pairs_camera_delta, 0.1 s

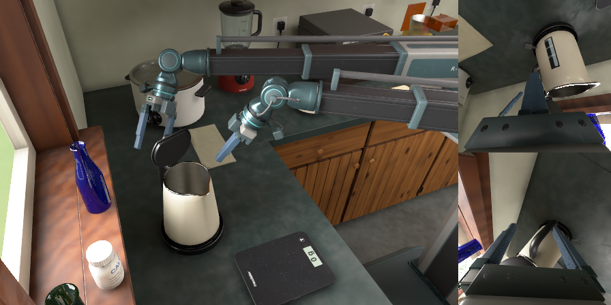R -218 -19 976, -25 96 10, 61 8 79, 80. L -24 12 949, -56 65 52, 3 64 -77, 0. Camera 826, 0 -76 -65

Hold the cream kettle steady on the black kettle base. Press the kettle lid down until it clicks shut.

R: position x=+1 y=+17 z=+16 rotation rx=-0.8 ry=-0.2 rz=+0.3 | L: position x=+2 y=+18 z=+15 rotation rx=-0.1 ry=-0.6 rz=+0.7
